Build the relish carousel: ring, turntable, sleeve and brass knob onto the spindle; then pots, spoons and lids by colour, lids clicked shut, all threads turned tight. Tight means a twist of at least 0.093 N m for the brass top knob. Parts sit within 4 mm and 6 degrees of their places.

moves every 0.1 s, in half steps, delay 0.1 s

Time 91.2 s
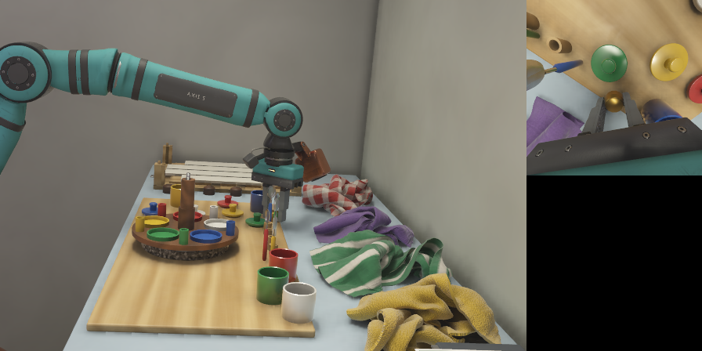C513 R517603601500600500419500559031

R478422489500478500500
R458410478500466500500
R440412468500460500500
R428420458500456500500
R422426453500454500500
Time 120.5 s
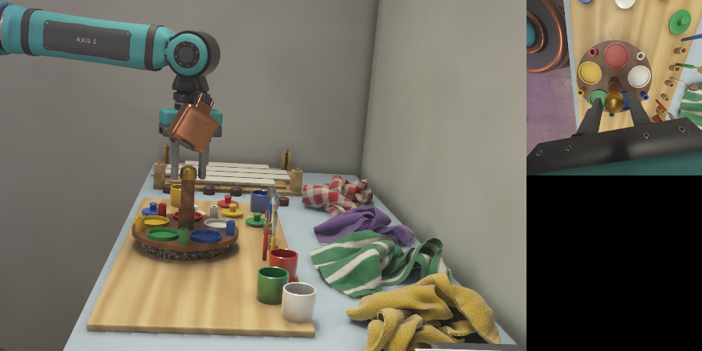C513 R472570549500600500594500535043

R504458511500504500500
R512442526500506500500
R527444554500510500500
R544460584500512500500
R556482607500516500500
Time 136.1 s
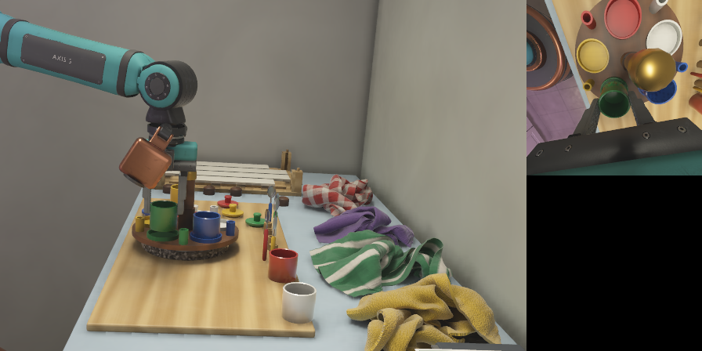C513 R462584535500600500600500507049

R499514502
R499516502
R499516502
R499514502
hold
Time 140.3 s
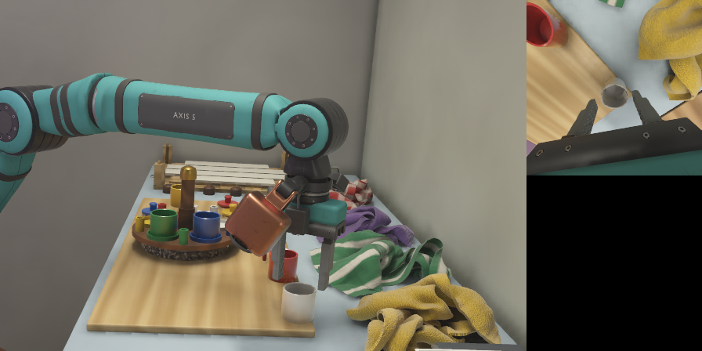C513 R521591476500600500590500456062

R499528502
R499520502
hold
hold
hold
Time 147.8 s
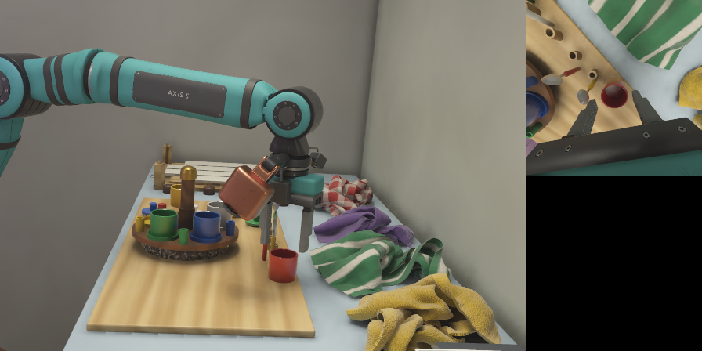C513 R517590515500600500590500456062

R499526502
R499532502
R499528502
R499520502
hold
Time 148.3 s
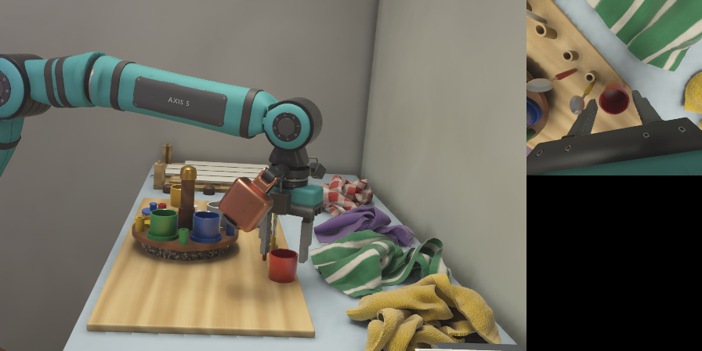C513 R518595515500600500590500456062

hold
hold
R497498500500500500460
R497498500500500500460
R499498502500500500460
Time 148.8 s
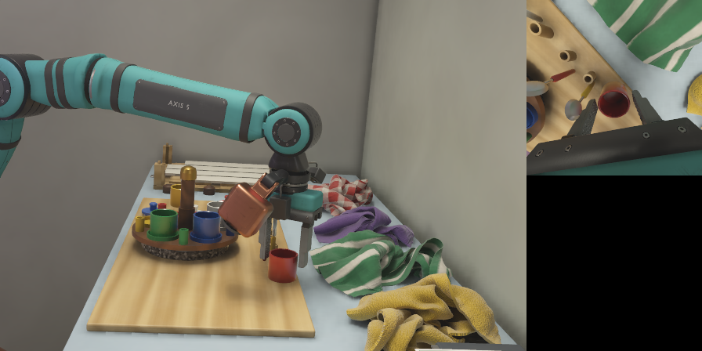C513 R518597514500600500590500456061

R497498503500500500490
R497494503500500500490
R497482503500500500490
R499464502
R499430502500502500500
R497400503500504500500
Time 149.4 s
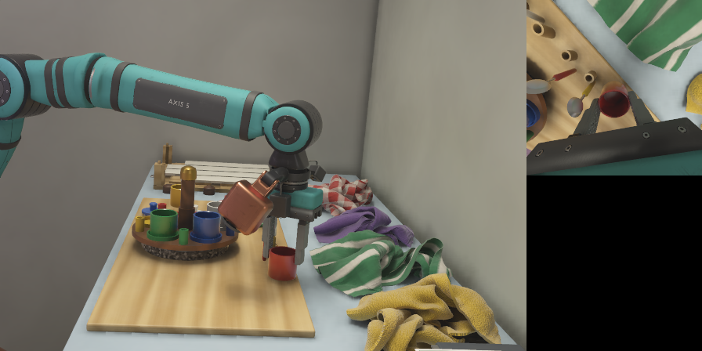C513 R517595514500600500590500456049

R495374509500508500500
R492362516500510500500
R485366537500510500500
R477382559500510500500
R461410587500510500500
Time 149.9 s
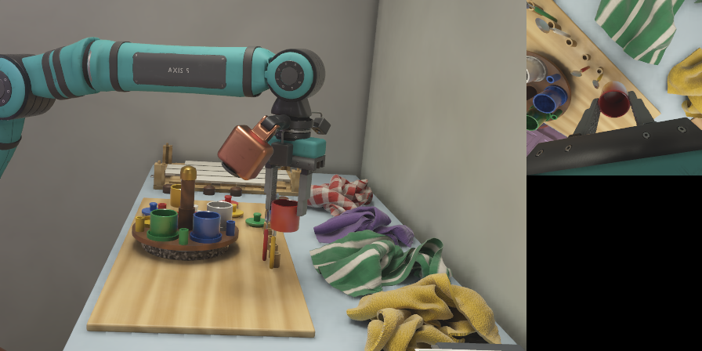C513 R517572517500600500587500452049

R447440610500510500500
R431466622500510500500
R420486623500510500500
R412500617500510500500
R405512611500510500500
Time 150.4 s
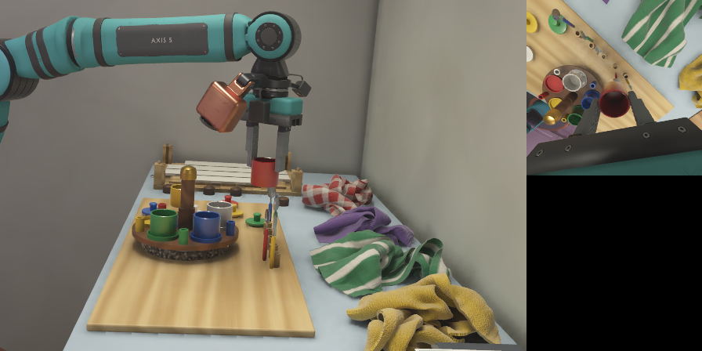C513 R506560537500600500584500445049

R398524603500510500500
R393534596502510501500
R392548585502510501500
R394562573502510501500
R407578558500508500500
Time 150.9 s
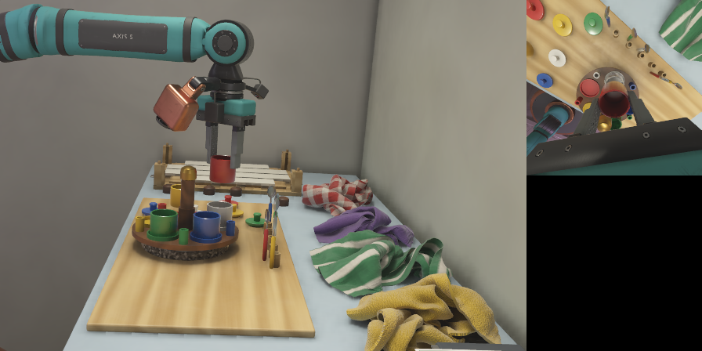C513 R486565558500600500579500439049

R423588542500508500500
R448580527500506500500
R470562514500506500500
R486534507
hold
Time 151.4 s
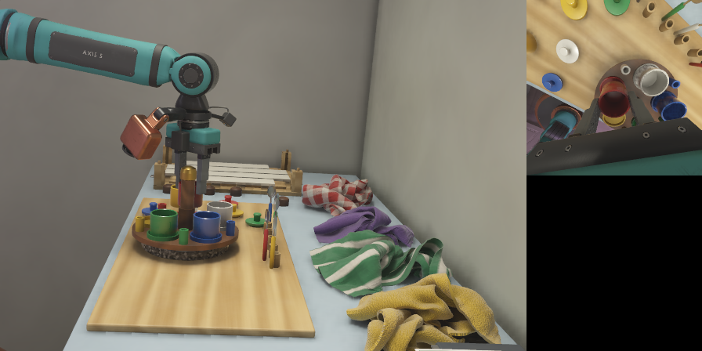C513 R471582566500600500576500435049

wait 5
R498498499
hold
hold
R498502499
R497508497
R498514499
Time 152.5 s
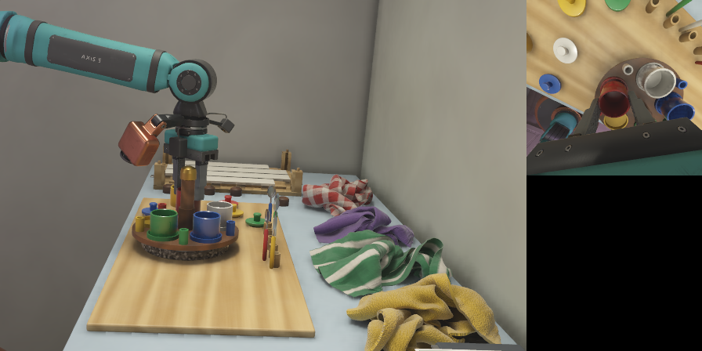C513 R471584566500600500575500434049

R498516499
R497516500
R497514500
hold
hold
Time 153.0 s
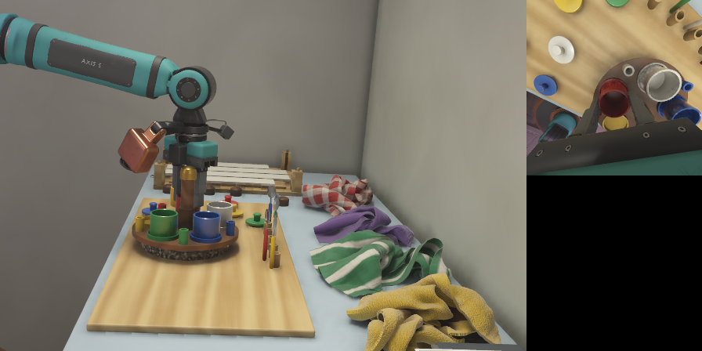C513 R471587566500600500575500434049

hold
R499500502500500500513
hold
hold
hold
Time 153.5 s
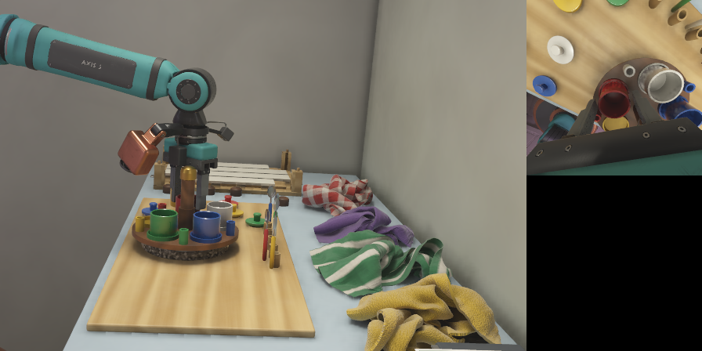C513 R471588566500600500575500434062

R497496500
R497482500
R498466506500502500500
R494450529500508500500
R490444562500514500500
R483454598500518500500
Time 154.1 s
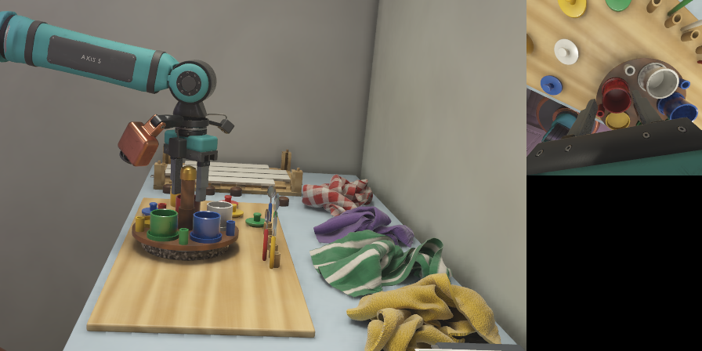C513 R470583568500600500574500432062

R478472625500522500500
R476492641500522500500
R476506647502524501500
R475516648503524500500
R476526647503524500500
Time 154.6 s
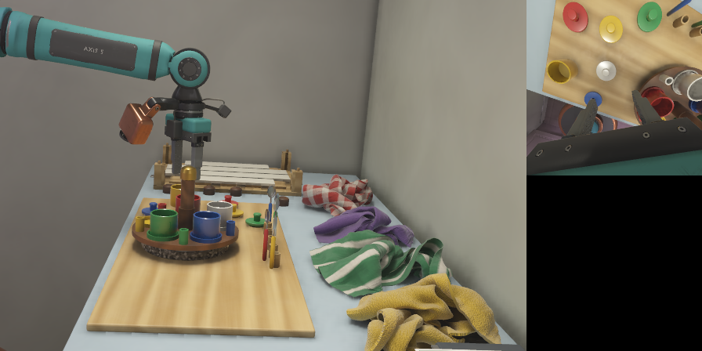C513 R466579594500600499562499422062

R477534640503522500500
R477542627502520501500
R484544594502516501500
R488540558500512500500
R494528529
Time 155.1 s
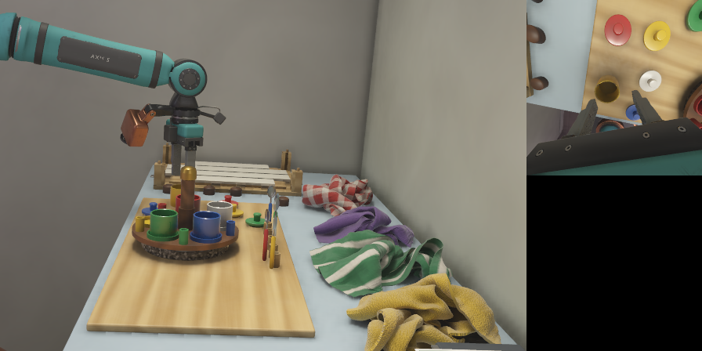C513 R462588620500600499549499413062

hold
hold
R498498499503500500500
hold
hold
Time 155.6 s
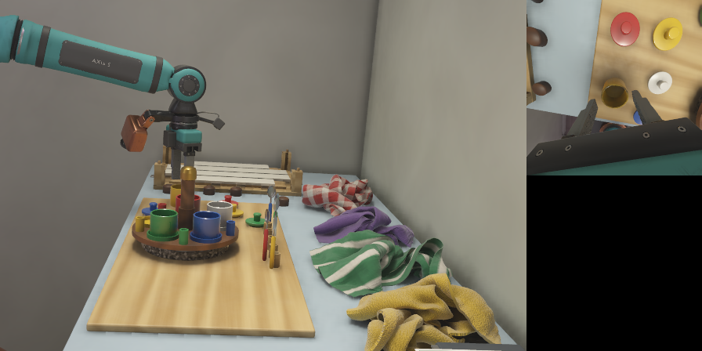C513 R461590622500600500548500412062

hold
R498506499
R498514499
R498526499
R498532499
R497530497
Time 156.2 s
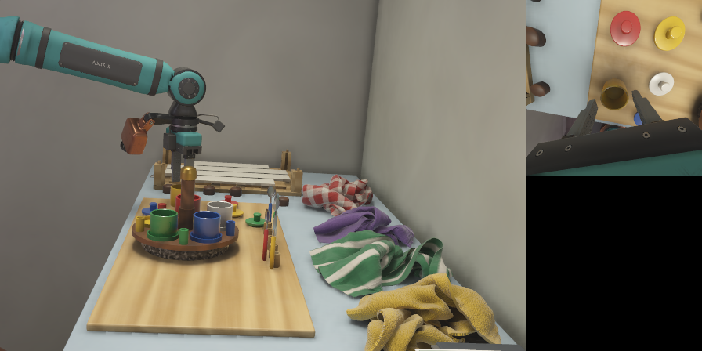C513 R462592622500600500548500412062

R497522497
R498510499
hold
hold
R498498499500500500460
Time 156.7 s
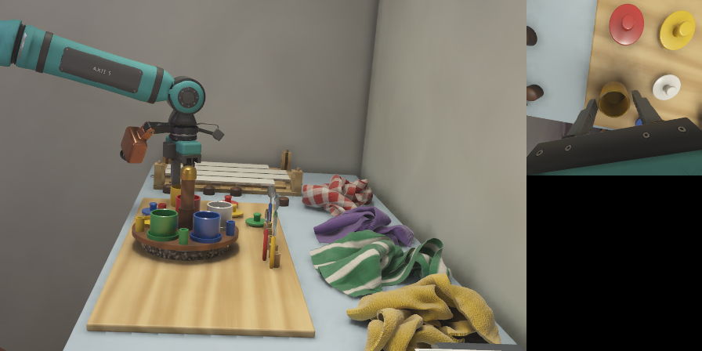C513 R462597622500600500548500412062

R498498499500500500460
R498498499500500500460
R497498500500500500490
R497496500500500500490
R497484500500500500490
R497470497
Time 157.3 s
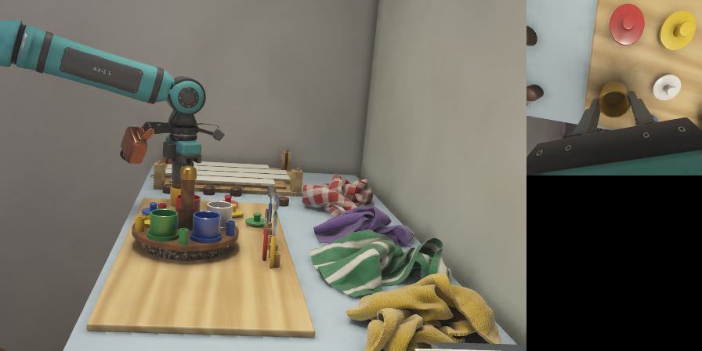C513 R461596622500600500548500412049

R492450485
R483436470
R469432437
R458436410
R453444388
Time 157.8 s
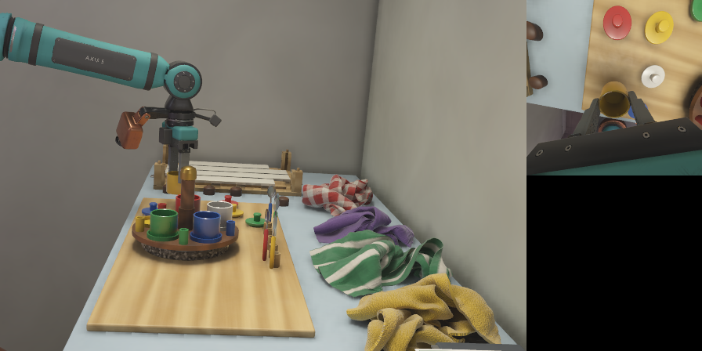C513 R459586616500600500548500413049

R455452376
R461460369
R471466363
R482474360
R490480359
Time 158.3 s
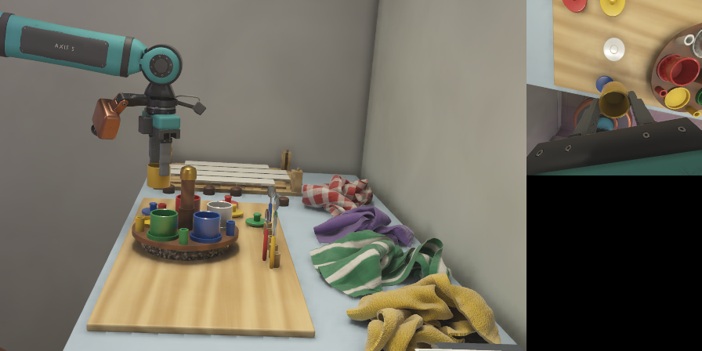C513 R451578590500600501549501413049

R502490358
R510498360
R518516366
R522532383
R518540416
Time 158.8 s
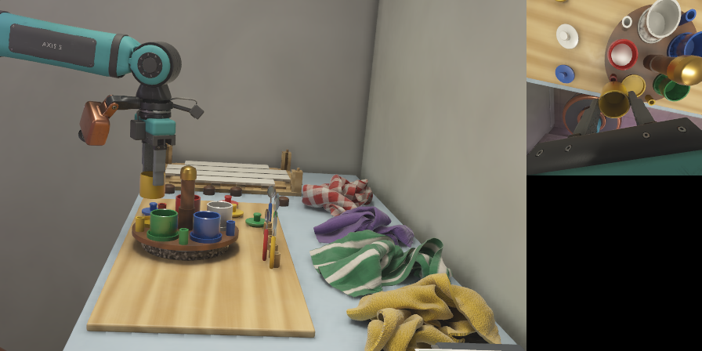C513 R454578560500600501549501413049

R511540452
R504528480
hold
hold
hold
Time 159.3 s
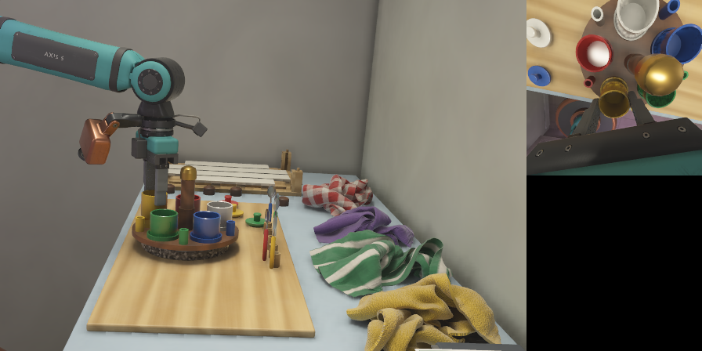C513 R455584554500600500548500412049

hold
R500504500
R500508500
R497514500
R497516500
R497514500
